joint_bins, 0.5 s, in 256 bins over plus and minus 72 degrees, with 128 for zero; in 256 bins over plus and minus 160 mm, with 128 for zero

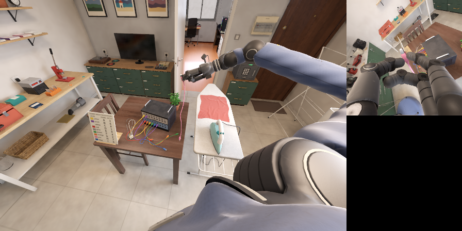R joints 103 99 -94 122 -40 20 -147, 661 -479 1390, 61 61 -50, 29 -76 -58, 0, tips 0 -10 167, 15 14 177, -15 -25 119. Torso joints 917. Base. Camera 123 -55 1738, 61 -39 -69, -54 -84 0

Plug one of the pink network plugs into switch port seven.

120 126 125 127 130 125 126 0 128 128 128 128 128 128 128 128 128 128 128 128 128
